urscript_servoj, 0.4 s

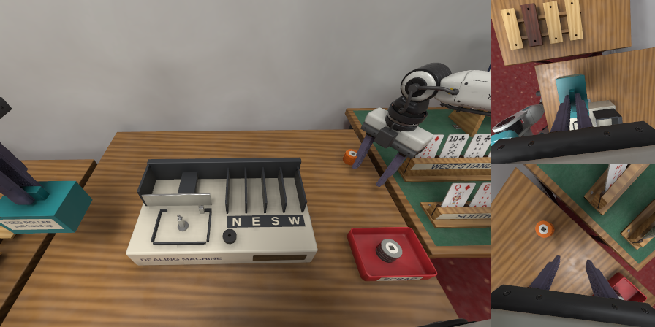R joints 100 65 -113 89 -85 76 -92, 473 -421 69, 0 1 -100, -92 -40 0, 64. L joints 119 60 -108 107 -74 93 -55, 430 302 227, 0 0 -100, 99 -17 0, 13. Torso joints 340. Base. Head -11 47. Camera 148 -15 528, 67 -13 -73, -19 -98 0
servoj([1.7367, 1.1347, -1.9747, 1.5454, -1.4841, 1.3207, -1.5987]) # right
rq_move(127) # right
servoj([2.0782, 1.0426, -1.8805, 1.8594, -1.2999, 1.6289, -0.9584]) # left
rq_move(230) # left
set_torso([0.340])
set_base([0.000, 0.000, 0.0000])
set_head([-0.1902, 0.8192])

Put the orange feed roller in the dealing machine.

servoj([1.6581, 0.8509, -1.9650, 1.0191, -1.3421, 1.3195, -1.3945]) # right
rq_move(255) # left
set_base([0.000, 0.000, -0.0002])
set_head([-0.1915, 0.8189])
